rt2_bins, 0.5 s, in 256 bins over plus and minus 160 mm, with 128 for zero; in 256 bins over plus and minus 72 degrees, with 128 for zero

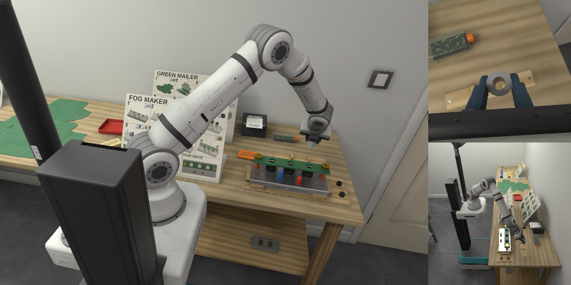R 567 -482 112, 56 -12 -82, -20 -98 0, 32. Base. Camera -433 -248 734, 81 15 -57, 20 -98 3

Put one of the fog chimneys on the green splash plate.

0 40 139 143 128 127 144 255 128 128 128
